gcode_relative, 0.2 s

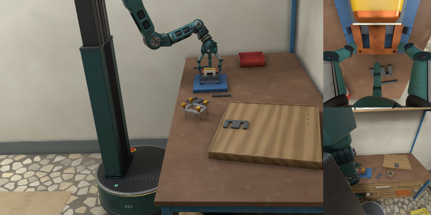R 466 156 67, 0 0 -100, -89 46 0, 78, tips 0 -61 152, 53 31 152, -17 10 147. Base. Camera 622 -1857 774, -20 88 -42, 98 18 -10

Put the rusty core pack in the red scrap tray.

G91 G1 X-0.6 Y7.1 Z-0.1 A0.0 B0.0 C0.0 S66.6
M100 (thumb) 0.0 -2.1 0.0
M100 (index) 3.1 2.1 1.0
M100 (middle) -1.6 0.5 -0.2
